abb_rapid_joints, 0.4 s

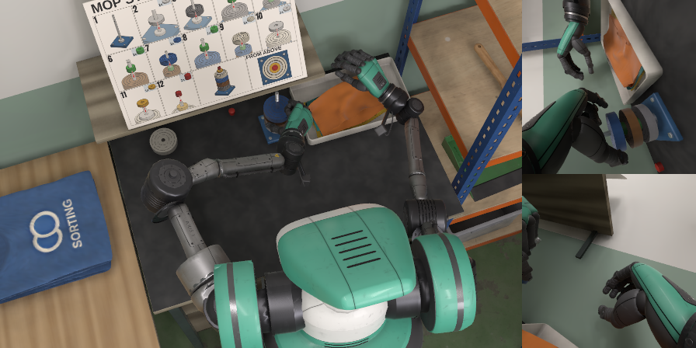R joints 46 5 5 46 115 -58 -104, 710 -119 134, 62 71 -34, 27 21 94, 20, tips 15 29 124, 21 64 125, 4 65 125, -12 64 122, -28 67 109. L joints 102 27 -118 103 14 -58 38, 604 40 110, 71 43 -56, -52 85 -1, 59, tips 15 4 124, 15 -97 125, 6 -44 74, -10 -40 66, -21 -39 60. Torso joints 247. Base. Camera -278 143 1709, 41 -1 -91, -12 -99 -4
T_ROB_R: MoveAbsJ [46.1,5.1,4.9,45.7,114.9,-57.5,-103.9], vmax, fine, tool0;
T_ROB_R: g_MoveTo 20.2;
T_ROB_R: Set_thumb [14.9,29.2,124.4];
T_ROB_R: Set_index [21.2,64.1,125.3];
T_ROB_R: Set_middle [4.1,64.6,125.1];
T_ROB_R: Set_ring [-12.2,64.3,121.6];
T_ROB_R: Set_little [-27.7,67.2,109.2];
T_ROB_L: MoveAbsJ [101.9,26.6,-117.9,103.3,14.2,-57.7,37.8], vmax, fine, tool0;
T_ROB_L: g_MoveTo 59.1;
T_ROB_L: Set_thumb [15.3,3.6,124.2];
T_ROB_L: Set_index [14.7,-97.0,125.2];
T_ROB_L: Set_middle [6.0,-43.9,73.9];
T_ROB_L: Set_ring [-10.0,-40.1,66.4];
T_ROB_L: Set_little [-21.1,-38.9,59.7];
Set_torso [247.4];
Set_base [0.0,0.0,0.0];

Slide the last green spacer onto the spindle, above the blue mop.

T_ROB_R: MoveAbsJ [46.1,5.1,4.9,45.6,114.9,-57.5,-103.9], vmax, fine, tool0;
T_ROB_R: Set_thumb [14.9,29.1,124.8];
T_ROB_R: Set_index [21.3,64.3,125.3];
T_ROB_R: Set_middle [4.1,64.7,125.1];
T_ROB_R: Set_ring [-12.2,64.5,121.7];
T_ROB_R: Set_little [-27.7,67.1,109.2];
T_ROB_L: MoveAbsJ [102.3,26.6,-117.0,107.3,14.8,-61.6,37.7], vmax, fine, tool0;
T_ROB_L: g_MoveTo 59.3;
T_ROB_L: Set_thumb [15.4,3.8,124.2];
T_ROB_L: Set_index [14.2,-96.9,125.2];
T_ROB_L: Set_middle [6.0,-43.9,73.3];
T_ROB_L: Set_ring [-10.1,-40.2,66.4];
T_ROB_L: Set_little [-20.7,-38.8,59.7];
Set_base [-0.1,-0.3,0.0];
